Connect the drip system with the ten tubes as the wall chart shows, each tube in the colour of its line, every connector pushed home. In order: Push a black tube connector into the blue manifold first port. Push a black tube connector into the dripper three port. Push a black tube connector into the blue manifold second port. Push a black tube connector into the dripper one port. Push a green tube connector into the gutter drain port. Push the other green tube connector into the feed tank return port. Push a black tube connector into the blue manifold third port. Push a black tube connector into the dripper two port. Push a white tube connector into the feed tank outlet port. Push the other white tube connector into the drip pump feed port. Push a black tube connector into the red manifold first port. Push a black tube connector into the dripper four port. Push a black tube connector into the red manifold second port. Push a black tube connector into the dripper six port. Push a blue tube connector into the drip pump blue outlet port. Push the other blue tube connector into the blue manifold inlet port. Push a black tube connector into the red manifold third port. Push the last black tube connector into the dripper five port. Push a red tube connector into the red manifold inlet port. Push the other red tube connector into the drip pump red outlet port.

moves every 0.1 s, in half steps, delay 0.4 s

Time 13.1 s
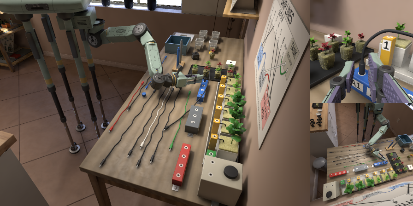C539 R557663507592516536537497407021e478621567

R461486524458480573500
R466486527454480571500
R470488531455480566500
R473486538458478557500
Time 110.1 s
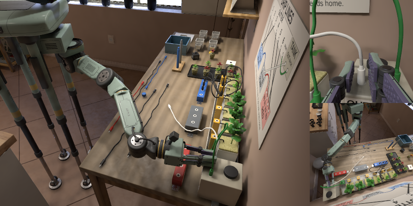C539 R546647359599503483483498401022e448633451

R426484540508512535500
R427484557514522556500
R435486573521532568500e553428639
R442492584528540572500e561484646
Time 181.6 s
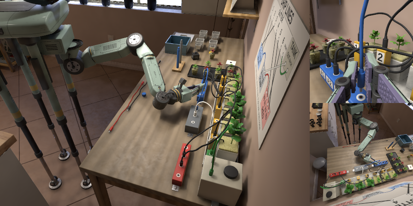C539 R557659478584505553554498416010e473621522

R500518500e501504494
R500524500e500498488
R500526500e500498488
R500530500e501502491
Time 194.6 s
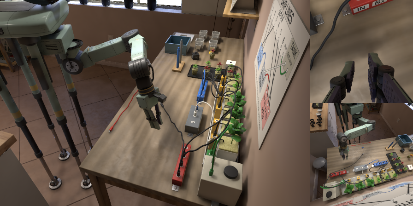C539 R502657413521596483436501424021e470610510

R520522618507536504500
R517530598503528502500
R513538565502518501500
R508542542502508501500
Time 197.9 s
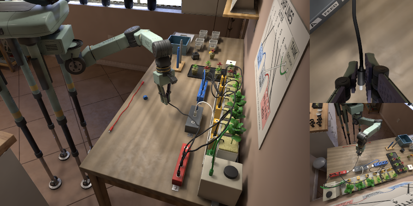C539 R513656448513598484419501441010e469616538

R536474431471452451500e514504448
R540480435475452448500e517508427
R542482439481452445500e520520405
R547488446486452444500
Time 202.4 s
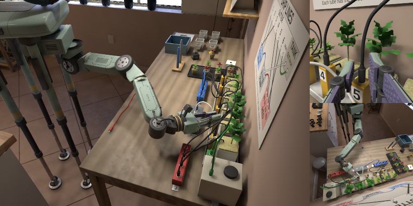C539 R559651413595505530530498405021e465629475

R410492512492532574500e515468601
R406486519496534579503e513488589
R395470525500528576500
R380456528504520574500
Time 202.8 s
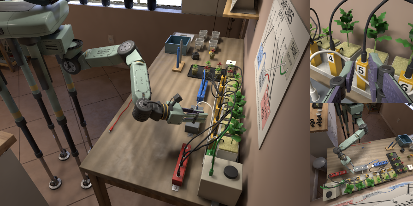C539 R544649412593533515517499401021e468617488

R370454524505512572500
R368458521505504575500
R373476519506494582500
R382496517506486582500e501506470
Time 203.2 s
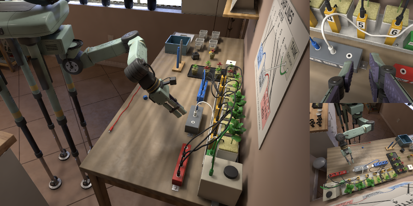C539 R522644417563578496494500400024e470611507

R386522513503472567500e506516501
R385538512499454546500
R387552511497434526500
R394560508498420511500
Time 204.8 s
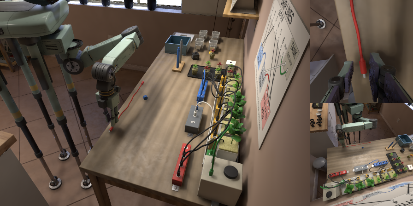C539 R449668426499600497590500457024e469608516

R503514499500500500497
R504528498
R504534498
R503532499
R500522500500500500500
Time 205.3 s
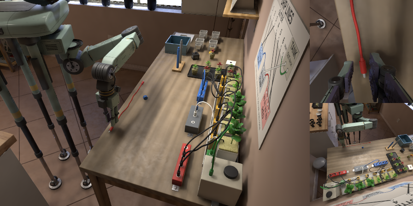C539 R449669426499600496590499457024e469608516

R500514500500500500477
R500506500
hold
hold
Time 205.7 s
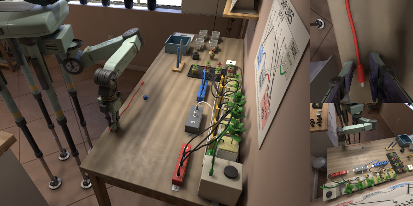C539 R450675425499600497590500457021e470611516

hold
hold
hold
hold
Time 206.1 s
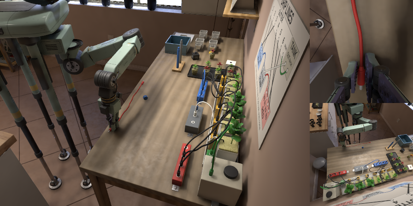C539 R450677425499600497590500457011e471611516

R495488481
R489474459
R484470435
R484470419
R486474400
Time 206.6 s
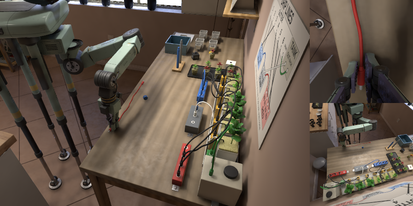C539 R450676425499600497590500457010e471611516

R490478381
R505484371501502498500
R522486374505504496500
R539490405520512486500
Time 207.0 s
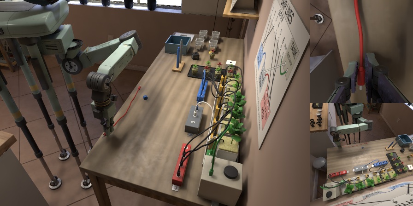C539 R447670410498600497590500457010e468609502

R551490435535524476500
R557488457545532466500
R563486472551536460500
R566482485549536455500
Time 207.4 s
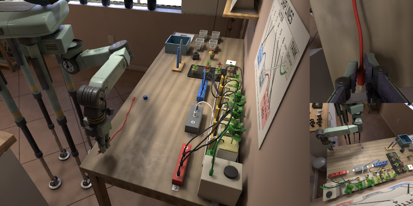C539 R449666384500600502589501454010e460610476

R570480494547536451500
R578478501544538447500
R585478505540538442500
R592478512537538440500
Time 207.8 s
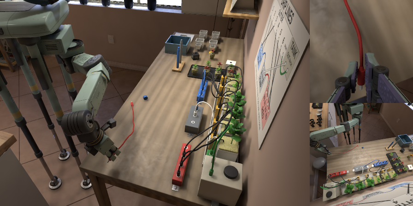C539 R461664375526591532576501435010e438615448

R597480519535538439500
R602484527530538441500e566480550
R608488533522540441500e585488565
R612492535515538453500e588496572
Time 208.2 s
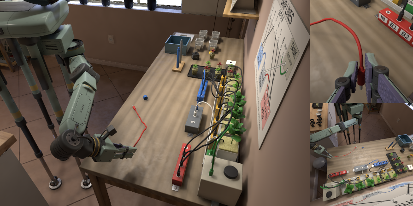C539 R478659375568559543555498417010e426620438

R612496537509530468500e576498572
R601502533503520483500e562508561
R591506527501512494500e545510547
R571508518e526512527
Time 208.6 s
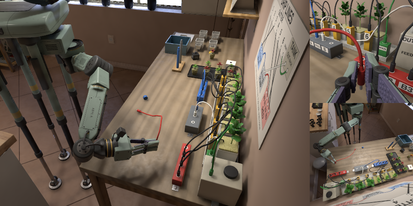C539 R498656380593520530532497405010e439616448

R553506512
R531506506
R514502504
R502500501
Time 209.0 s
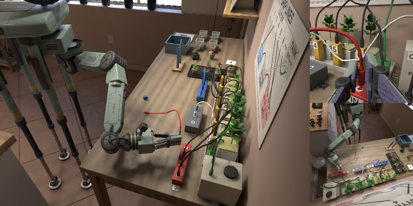C539 R522656388599504515515497401010e453617461

hold
hold
hold
hold
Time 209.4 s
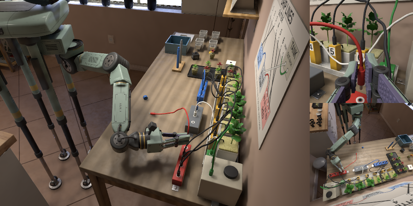C539 R528657389599504514515497401010e455619463

R498498499
hold
hold
hold
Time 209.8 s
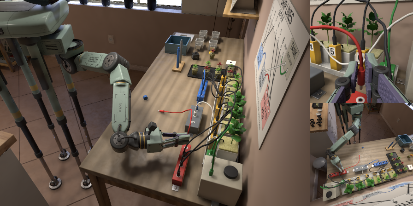C539 R528657389599505514515497401010e455619463

hold
hold
hold
hold
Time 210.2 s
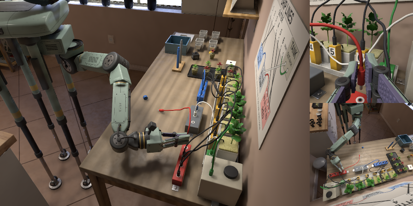C539 R528657389599505515515497401010e455619463

hold
hold
hold
hold
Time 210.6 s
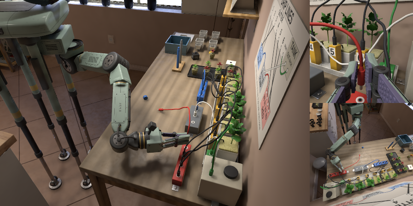C539 R528657389599505515515497401010e455619463

hold
hold
hold
hold
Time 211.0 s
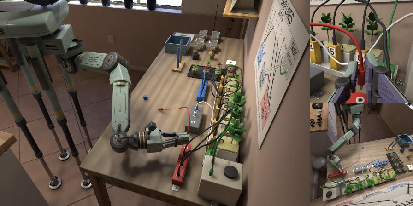C539 R528657389599505515515497401010e455619463

hold
R502510501
R502520501
R502524501
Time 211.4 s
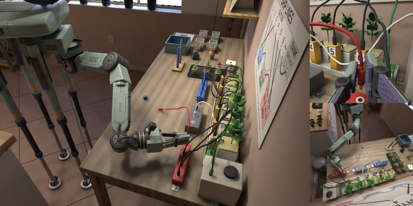C539 R528657389599505515515497401010e455619463

R500524500
R500520500
R500516500
R499514502
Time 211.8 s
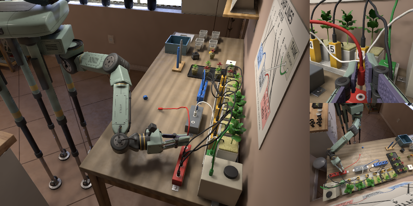C539 R528659389599504515515497401010e455620462

R499514502
R500518500
R500522500
R500526500
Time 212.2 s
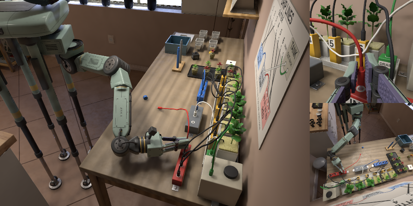C539 R528663389599504515515497401010e455623462

R500532500
hold
hold
R500522500
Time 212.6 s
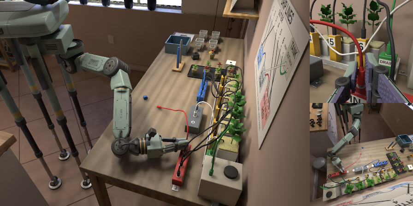C539 R528665389599503515515497401010e455624461

hold
hold
hold
hold
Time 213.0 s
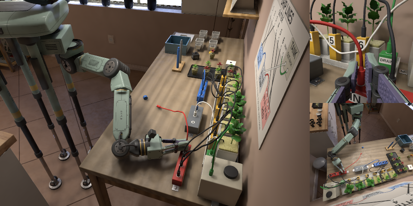C539 R528666389599502515515497401010e455626461

hold
R500512500
R500504500501500505510
R499502502
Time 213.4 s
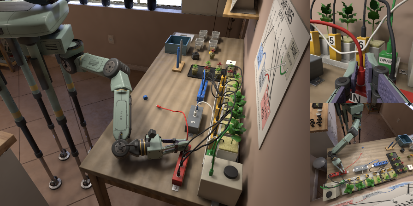C539 R528666389599502515515497401010e455626461

hold
R500496500
R498498499
R485494498
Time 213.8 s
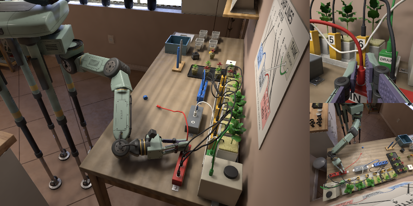C539 R528666389599504515515498401014e456625461

R466488499
R448480507500500504500
R437476521496500514500
R441474547493498540500e514426559
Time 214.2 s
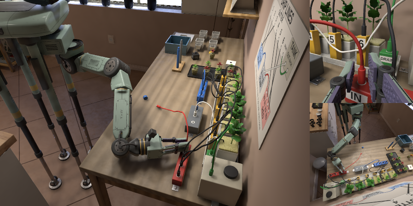C539 R527666389599504515515498401021e456625461

R450478570492498565500e533426602
R461480591493506577500e550444645
R471488601493514579500e560484669
R479492608498528580500e558522686
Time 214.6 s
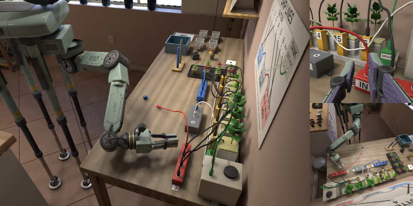C539 R516662392598513514514497401021e456618464

R486496612503544575500e544546687
R491498615507552571500e522548665
R494500614513556570500e506546629
R497506609519556567500e498532587
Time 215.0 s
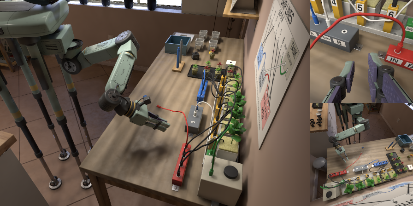C539 R507658412577563506508499400021e465607493

R497514605524556562500e498522547
R499522594525556552500
R500530583523554536500e500514516
R502538561516540521500e494496518
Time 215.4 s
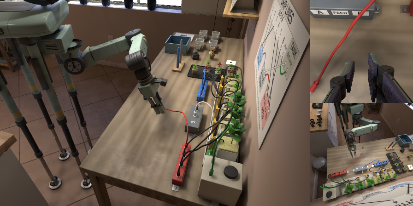C539 R505658436534594490468501405021e471616528

R502544540508522509500e494500522
R502532520502508501500
R500514507500502500500
hold
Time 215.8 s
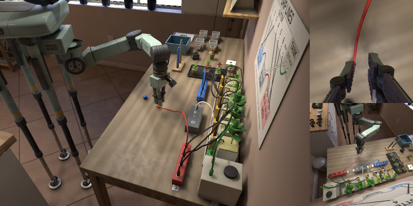C539 R505663456499600500433500426021e471620536

hold
R500504500494504494497
R500508500486506488500
R499510502484506484500
